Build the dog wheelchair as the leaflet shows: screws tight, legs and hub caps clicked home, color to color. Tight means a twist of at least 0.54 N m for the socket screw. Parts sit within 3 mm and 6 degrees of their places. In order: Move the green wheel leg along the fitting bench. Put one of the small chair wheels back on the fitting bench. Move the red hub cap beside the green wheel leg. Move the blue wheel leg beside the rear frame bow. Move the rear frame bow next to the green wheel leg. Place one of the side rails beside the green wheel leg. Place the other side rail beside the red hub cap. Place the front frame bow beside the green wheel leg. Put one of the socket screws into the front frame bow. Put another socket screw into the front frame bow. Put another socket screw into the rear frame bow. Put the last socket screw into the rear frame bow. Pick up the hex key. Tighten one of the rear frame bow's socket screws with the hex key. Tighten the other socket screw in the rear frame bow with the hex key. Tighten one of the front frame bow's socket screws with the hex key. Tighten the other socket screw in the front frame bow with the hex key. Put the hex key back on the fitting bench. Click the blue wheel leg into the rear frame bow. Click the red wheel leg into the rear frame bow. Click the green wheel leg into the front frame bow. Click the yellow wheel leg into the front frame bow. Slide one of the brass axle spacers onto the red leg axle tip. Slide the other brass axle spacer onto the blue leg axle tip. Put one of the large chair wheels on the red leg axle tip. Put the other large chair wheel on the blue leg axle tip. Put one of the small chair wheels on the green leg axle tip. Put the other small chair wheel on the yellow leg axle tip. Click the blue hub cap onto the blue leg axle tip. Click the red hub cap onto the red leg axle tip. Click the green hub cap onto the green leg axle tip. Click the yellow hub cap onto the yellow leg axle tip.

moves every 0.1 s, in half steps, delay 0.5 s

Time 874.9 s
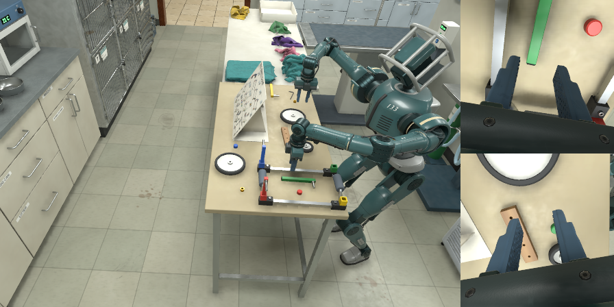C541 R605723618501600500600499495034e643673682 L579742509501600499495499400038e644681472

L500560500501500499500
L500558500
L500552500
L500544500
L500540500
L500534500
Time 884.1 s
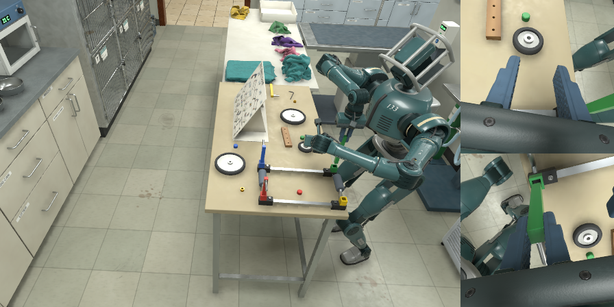C541 R632712522501600501400501505015e619659595 L604719528516557581598499481038e662689449

R500512500
R500512500e501496499
R500510500e501496499
R500510500
R500512500
R500512500
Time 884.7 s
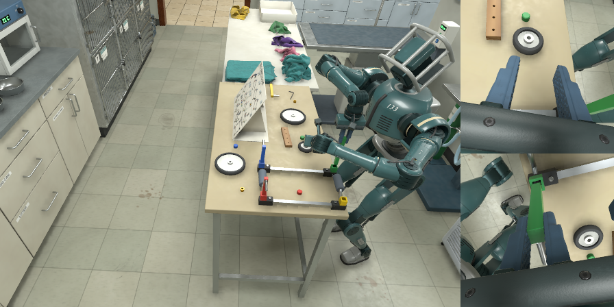C541 R632714522501600501400501505015e618660595 L604719528516557581598499481038e662689449

R500510500
R500510500
R500512500
R500512500
R500510500
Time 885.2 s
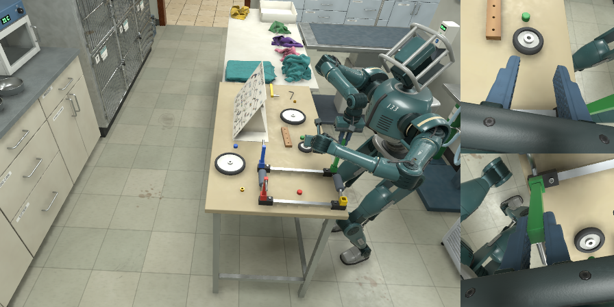C541 R632717522501600501400501505015e618660595 L604719528516557581598499481038e662689449

R500510500
R500510500
R500512500
R500512500
R500512500
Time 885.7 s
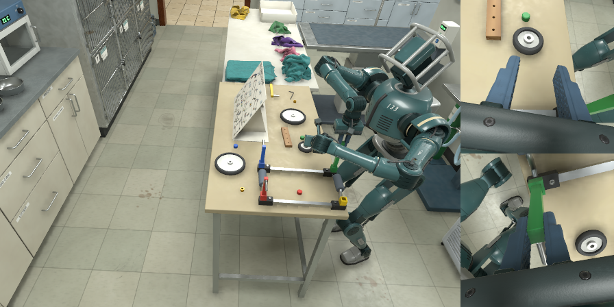C541 R632721522501600501400501505015e617662595 L604719528516557581598499481038e662689449

R500510500
R500512500
R500518500
R500522500
hold
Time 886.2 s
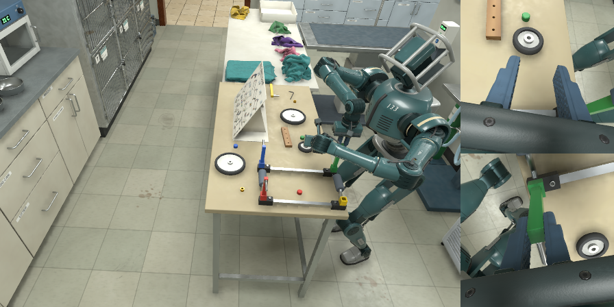C541 R632724522501600501400501505015e617663595 L604719528516557581598499481038e662689449

hold
R499502499
hold
hold
hold
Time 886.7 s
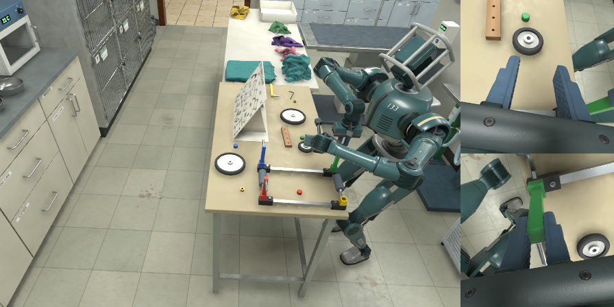C541 R632724522501600500400501505015e617663595 L604719528516557581598500481038e662689449

hold
hold
R500500500
hold
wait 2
R500500500500500500509
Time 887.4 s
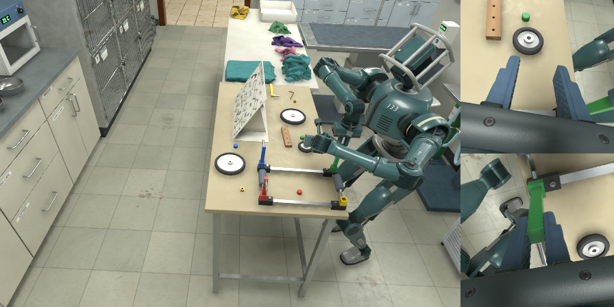C541 R632724522501600500400501505015e617663595 L604719528516557581598499481038e662689449

hold
R500502500501500501514
hold
R500500500
hold
R500494500500500500505
R500480500
R499464504
R493452515
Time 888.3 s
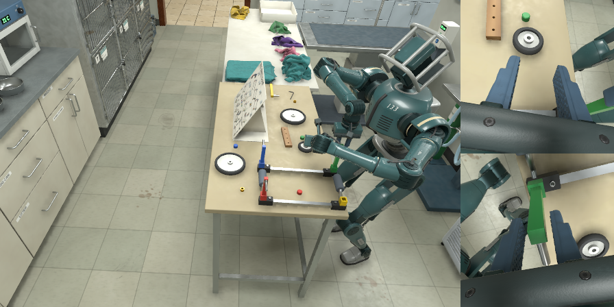C541 R632724522500600501400500505030e617663594 L604719528516557581598499481038e662689449

R481450538
R464462574
R448474604
R440480617
R440480617
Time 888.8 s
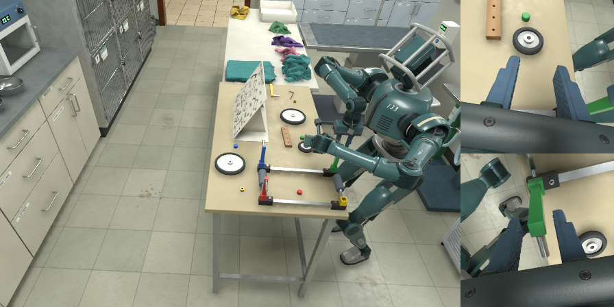C541 R632719523500600501400500505035e617660596 L604719528516557581598499481038e662689449

R440480619
R439480621e513512616
R439480621e523512612
R439480621e527518602
R440480619e530522591
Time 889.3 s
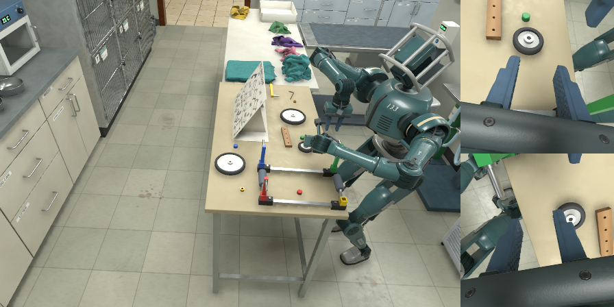C541 R620710546500600500400500505035e614660623 L604719528516557581598499481038e662689449

R439480621e533522582
R440480619e534522573
R439480621e536518563
R438480619e539506554
R438480619503498500503e535504544
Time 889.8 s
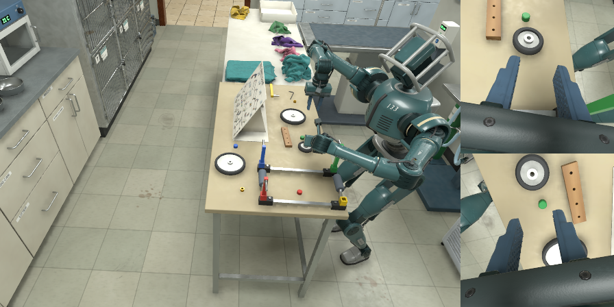C541 R604705578500600500400500505035e620664652 L604719528516557581598499481038e662689449

R439478621e532496533
R439480621e527496524
R439480618e521490516
R438480619e511488506
R438478619e501490496
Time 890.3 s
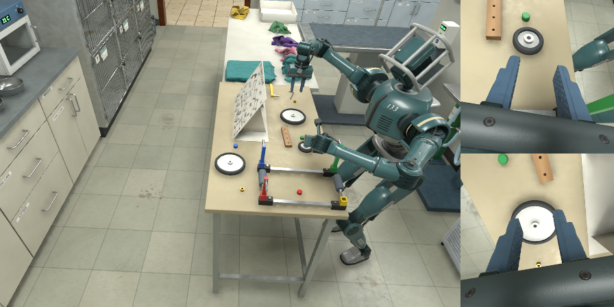C541 R586698614500600500400500504038e629668669 L604719528516557581598499481038e662689449

R439480618e490490484
R443482611501500501500
R449484594
R462488570
R474492545
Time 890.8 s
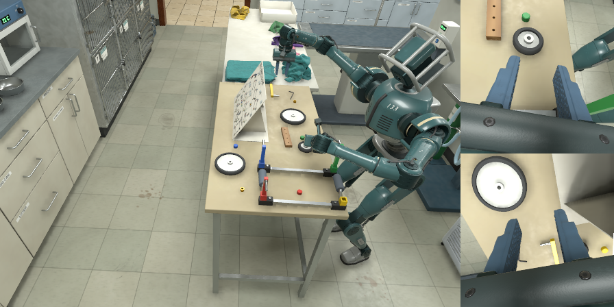C541 R570693646501600500400501504038e633666672 L604719528516557581598499481038e662689449

R487496521
R496498504
hold
hold
hold
